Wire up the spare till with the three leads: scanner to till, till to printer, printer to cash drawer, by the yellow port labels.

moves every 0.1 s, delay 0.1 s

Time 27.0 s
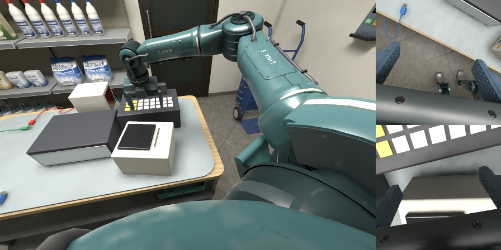C546 R459596367499599510599500516105e532526346 L384548280485594531591500542099e382515190 E460545

R500524504
R500533504
R499538502
R499537501e491515501
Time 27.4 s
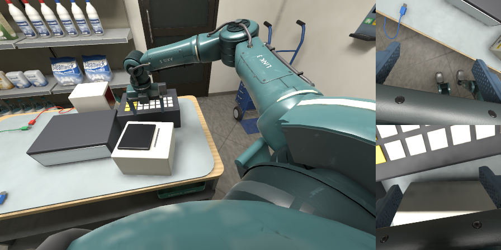C546 R459609369498599510599500517105e530532347 L384548280485594531591500542099e382515190 E460545

R500530500e494510500
R500521501
R500511503
R499504505
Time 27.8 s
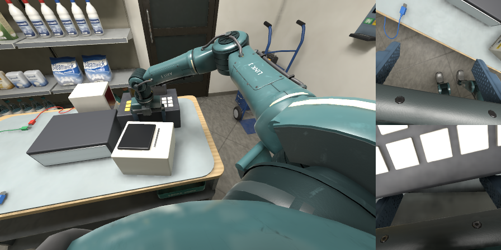C546 R459618369498599510599500517105e528535347 L384548280485594531591500542099e382515190 E460545

R499500507
R499499509
R499499512
R499499515
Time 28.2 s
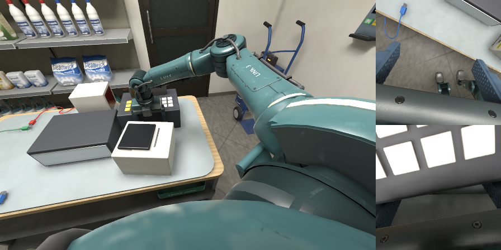C545 R459619370498600509599500517105e527536348 L384548280485594531591500542099e382515191 E460545

R499498518
R499498521
R498498523
R498498525
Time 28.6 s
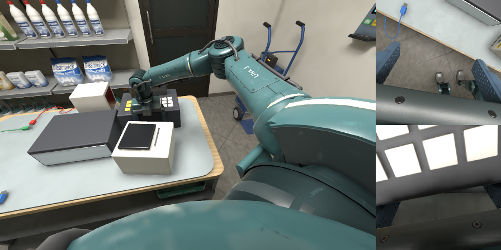C545 R458619371499600506599500517105e526537348 L384548280485594531591500542099e382515191 E460545

R498498526
R498498527
R498497529
R499497530
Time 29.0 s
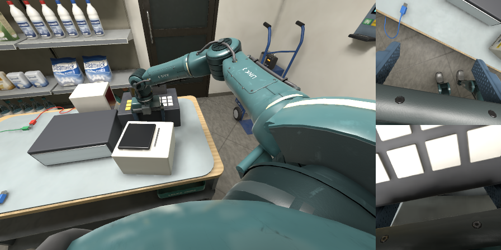C545 R458619374499600505598500517105e524538348 L384548280485594531591500542099e382515191 E460545

R499499526
R499498527
R499498528
R499498529
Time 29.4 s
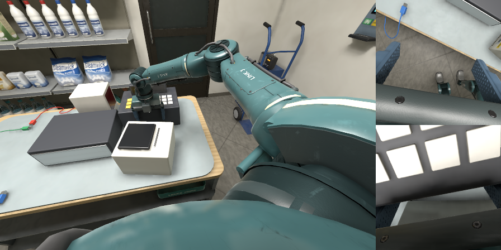C545 R457619376499600505598500518105e523539347 L384548280485594531591500542099e382515192 E460545

R498497529
R498497530
R499497530
R499499527
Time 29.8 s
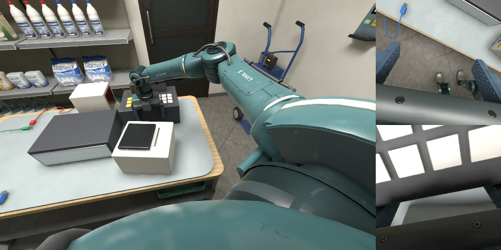C545 R457619379499600505598500518105e521540347 L384548280485594531591500542099e382515191 E460545

R499498527
R500498526
hold
hold
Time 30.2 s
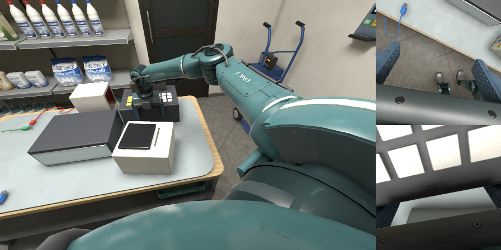C545 R456619381499600505598500518105e520541347 L384548280485594531591500542099e382515191 E460545

hold
hold
hold
hold
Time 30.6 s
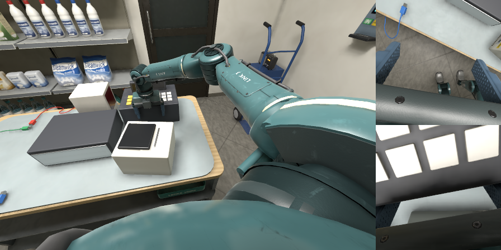C545 R456619382499600506598500518105e520541346 L384548280485594531591500542099e382515191 E460545

R500498514504501501500 L500496503
R500498511 L502491504
R501497505503500501500 L510491506499501500500
R502495499501500501500 L519496508499503500500
R501487494500500500500 L531507511499505500500e502493512
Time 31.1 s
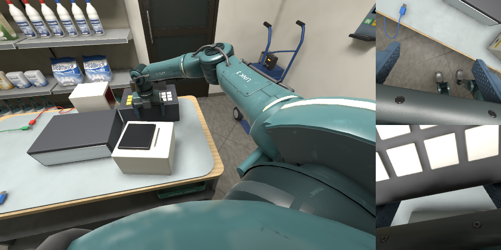C546 R457618381498600507598501517105e522540346 L388545282486594531591500541099e382513193 E460545

R500477491499499500500 L539519513499507499506e502495516
R500465494 L544526514499508499500
R501459497 L545529515499508499500
R501454497500499500500 L546529516499508500500
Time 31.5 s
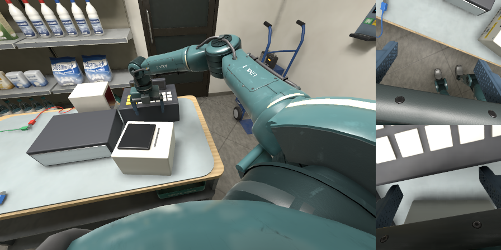C546 R457607378498600506598501518105e525533346 L403553287489595531595500532105e383512201 E460545

R502454496501497500500 L545528515499508500500
R505452492503492500500 L546528515499508499500
R508453487504488500500 L545528515499508499500
R510454483506484501500e525474497 L545529515498507499500e511500538
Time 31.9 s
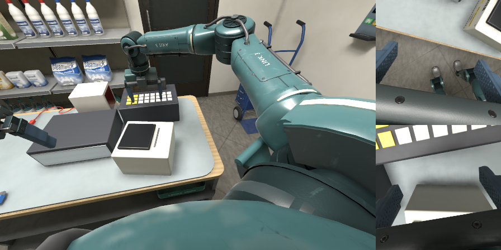C546 R459585375497600509596501529105e531523346 L425566294494595530598500519105e385513216 E460545

R512455479507481502500e528476496 L545529515499507500500
R513455478506480503500e531480495 L545529515499508500500
R512454477506479504500e530483494 L545529515499508500500
R511455477506479504500 L544528516499508500500
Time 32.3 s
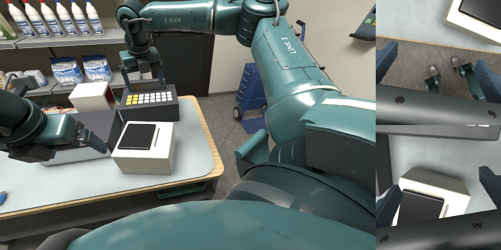C546 R464565366488598517584501555105e544514344 L444579301497596528600501509105e392514233 E460545

R511455477506480504500 L544528515499508499500
R511458478505481504500 L537526513499506499500
R510463479504481504500 L529523510499505500500
R508477483503485503500 L518517506500503500500
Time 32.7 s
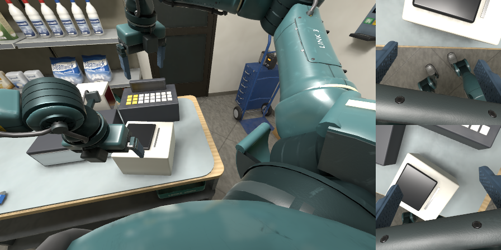C546 R468549358477595520567500574105e555510341 L459589306500596527600500500105e401519248 E460545

R506492488502490503500 L508510503
R502503494501494502500 L502505501
R501508498 L500501500
R500507499
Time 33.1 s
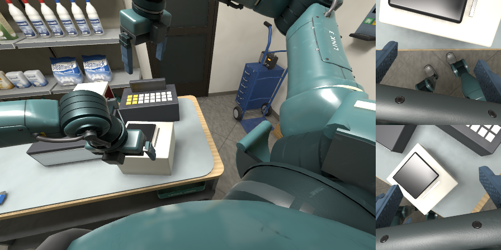C546 R470546354471594519556500583105e559512341 L462593307500596527600500498105e402521250 E460545

hold
R500501500
hold
hold
hold
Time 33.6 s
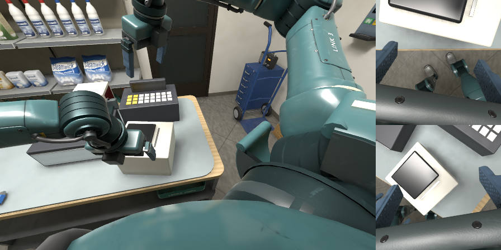C546 R470547353471594519556500583105e559512341 L462593307500596527600500498105e402521250 E460545

L498505501500501500500
L495511503
L494521504
L495528504
L497533502
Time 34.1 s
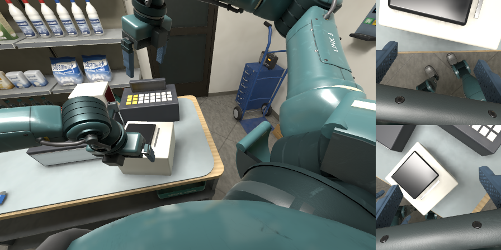C546 R470547353471594519556500583105e559512341 L460601308501596527600500497105e401526251 E460545

L499534501e501515505
L500534500
L500533500
L500528500
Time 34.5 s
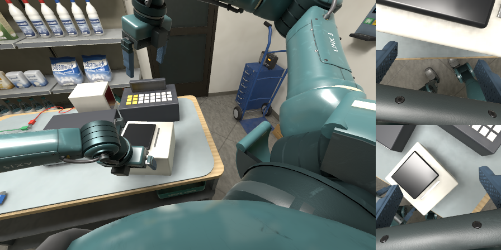C546 R470547353471594519556500583105e559512341 L460613309501596527600500497105e402533253 E460545

L500520501
L500510505
L500503508
L501500511
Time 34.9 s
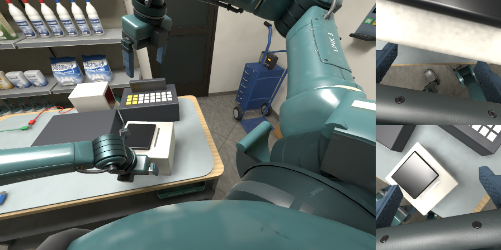C546 R470547353471594519556500583105e559512341 L460620310501596527600500497105e404537254 E460545

L501500514
L501499521
L500497530
L499497538
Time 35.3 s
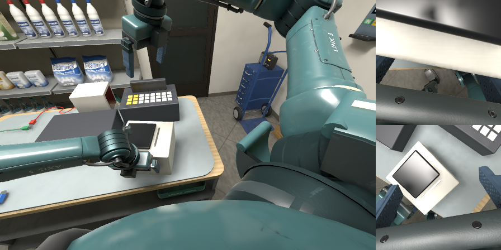C545 R470547354471594520556500583105e559512342 L461621314501597524600500496105e406538258 E460545

L500498540
L500497539
L500497537
L499497533
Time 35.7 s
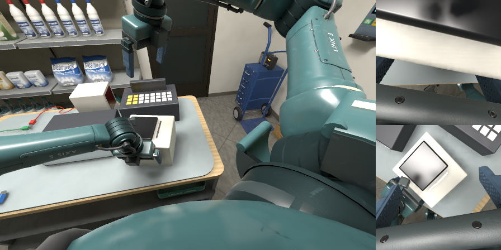C545 R470547354471594519556500583105e559512342 L461621325500597523600500496105e412541262 E460545

L499497527
hold
L500498514
hold
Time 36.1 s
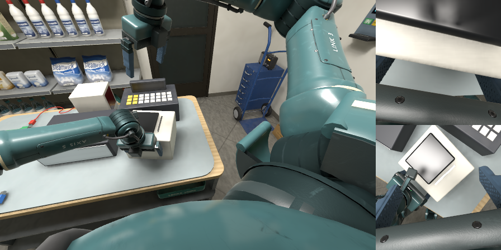C545 R470547353471594519556500583105e559512341 L461621329501597524600500496105e414542263 E460545

hold
L499499507
R500500502
R500494502 L499499504
R500488501500498499500 L500497501502500500500
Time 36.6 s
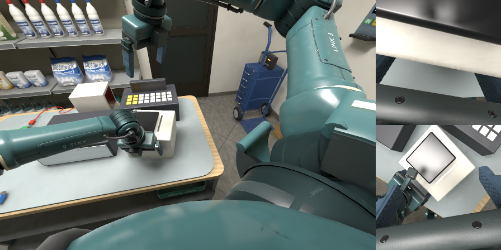C545 R470547354471594519556500583105e559512341 L461621330501597525600500496105e413542262 E460545

R500484500499492498500 L500492497500500500500
R500485500498487496500 L500484493499501500500
R500498500497485495500 L500472493
R500512500497485495500e495502502 L500462496499500500500
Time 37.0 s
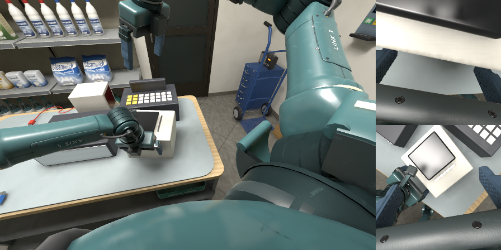C546 R470541353473595514545500589105e556510341 L461616328501597525600500496105e411537260 E460545

R500518500499490496500 L500456499
R500516500500495498500 L499453499e497473494
R500510500 L495454496500499500500e495472491
L489456492500497500500
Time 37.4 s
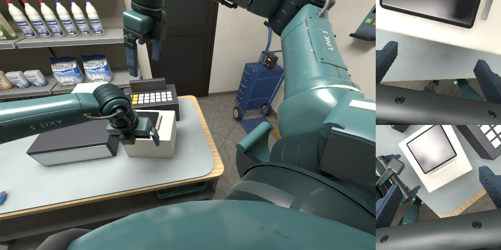C546 R470548353476597509533500594105e556512342 L460595326501597524600500497105e410526258 E460545

L478463486500494500500
L469467481500491500500
L462471477500489500500
L458473475500489500500
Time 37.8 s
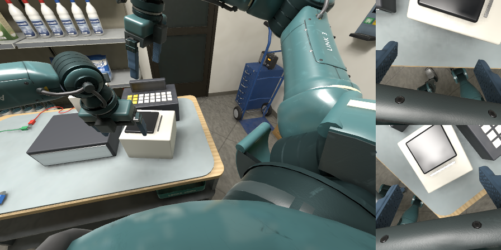C546 R470548353476597509533500594105e556512342 L450582320498597525600500506105e401518248 E460545

L457474474500489500500
L458475474500488500500
L458474474500488500500
L458474474500488500500
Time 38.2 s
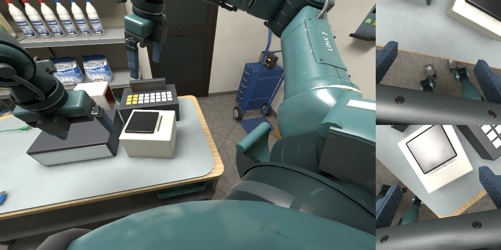C546 R470548353476597509533500594105e556512342 L430569308494597525597500525105e391513231 E460545

L458475474500489500500e487490462
L458475474500489500500
L458474474500488501500
L458474474499488501500
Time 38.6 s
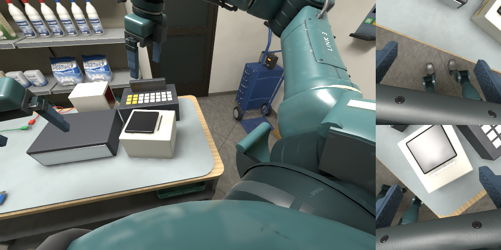C546 R470548353476597509533500594105e556512342 L412558297490597524591500541105e386510215 E460545

L458474475499488500500
L458475475500488500500
L458476475500489500500
L460479476500489500500
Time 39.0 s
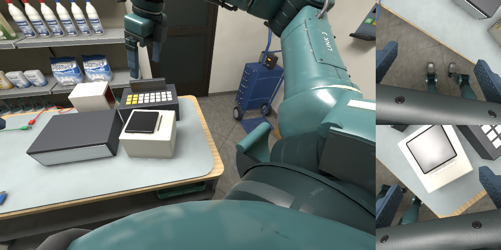C546 R470548353476597509533500594105e556512342 L397548287486597522584500555105e384510202 E460545

L468489480500491501500e499499479
L477501486500493501500
L487509492
L494511497
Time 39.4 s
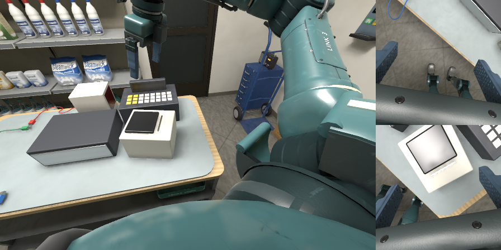C546 R470548353476597509533500594105e556512342 L384546279483597520577500564105e383511195 E460545

L499508500500500500500
hold
hold
hold
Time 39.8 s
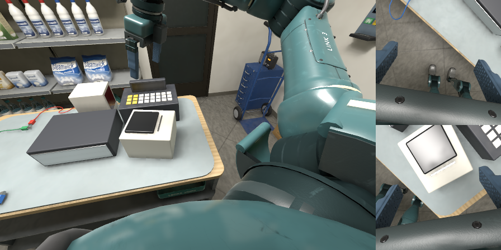C546 R470548353476597509533500594105e556512342 L384548279483597520576500564105e383512195 E460545

B499500501
B497498505
B494495511
B491492518
B488489524
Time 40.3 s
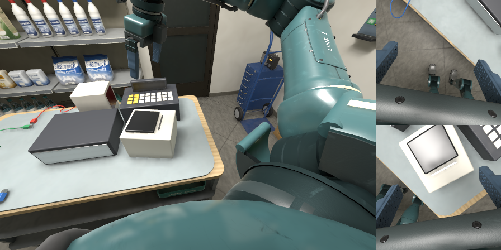C546 R470548353476597509533500594105e556512342 L384548279483597520577500564105e384512194 E460545

B485487529
B481484535
B479482541
B476479546
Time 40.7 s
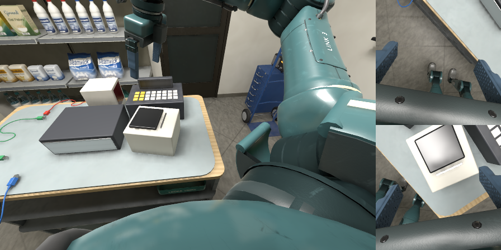C546 R470548353476597509533500594105e556512342 L384548279483597520577500564105e383512195 E460545

B474477551
B471474556
B470473560
B467470565
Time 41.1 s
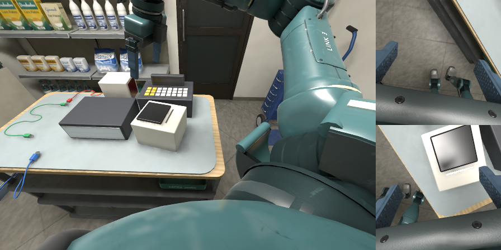C546 R470548353476597509533500594105e556512342 L384548279483597520577500564105e383512195 E460545

B465468568
B464466572
R501500500 B462465576
B461464578
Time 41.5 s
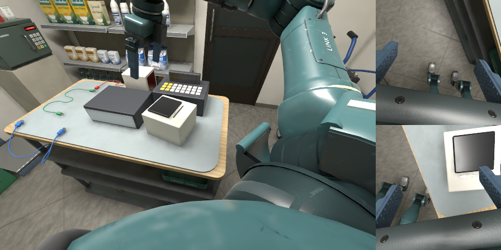C546 R470548353476597509533500594105e556512342 L384548279483597520577500564105e383512195 E460545

B459462581
B459461582
B457459586
B457459586
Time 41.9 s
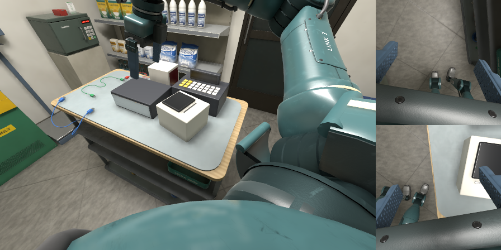C546 R470548353476597509533500594105e556512342 L384548279483597520577500564105e383512195 E460545

B456458589
B457459587
B457459587
B457459587
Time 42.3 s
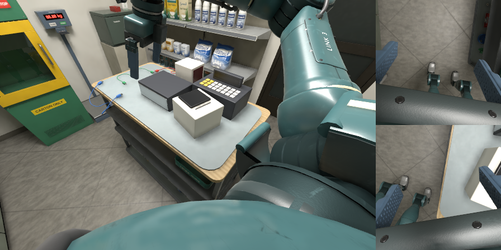C546 R470548353476597509533500594105e556512342 L384548279483597520577500564105e383512195 E460545

B457459587
B457460586
B458461584
B458461583
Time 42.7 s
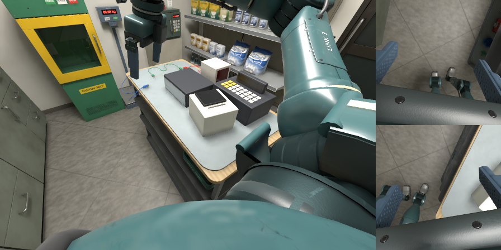C546 R470548353476597509533500594105e556512342 L384548279483597520577500564105e383512195 E460545

B459462581
B461463578
B463466574
B464467571
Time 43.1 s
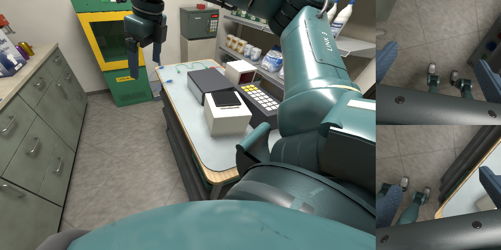C545 R470548353476597509533500594105e555512343 L384548279483597520577500564105e386512191 E460545

B466469567
B469471562
B471474557
B473476553
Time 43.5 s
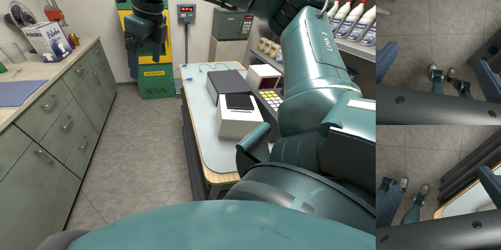C546 R470548353476597509533500594105e555512342 L384548279483597520577500564105e385512192 E460545

B476478548
B478481543
B480483538
B483486532
